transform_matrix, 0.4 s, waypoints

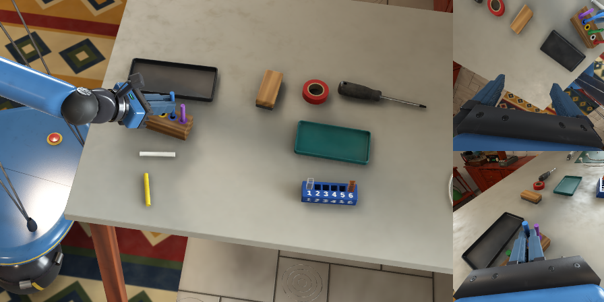R 541 -58 91, 60 63 -50, 72 -69 0, 9. L 601 215 270, 2 0 -100, -84 -54 -1, 94. Camera 913 -1014 1424, -13 54 -83, 96 29 4
right matrix: 0.341 0.724 0.599 0.541 0.363 -0.689 0.627 -0.058 0.868 0.004 -0.497 0.091; gripper: 0.009
left matrix: 0.539 -0.842 0.020 0.601 -0.842 -0.539 -0.005 0.215 0.015 -0.015 -1.000 0.270; gripper: 0.094

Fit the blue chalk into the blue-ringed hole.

right matrix: 0.340 0.724 0.600 0.541 0.363 -0.689 0.627 -0.059 0.867 0.004 -0.497 0.083; gripper: 0.007
left matrix: 0.539 -0.842 0.021 0.601 -0.842 -0.539 -0.005 0.215 0.015 -0.015 -1.000 0.270
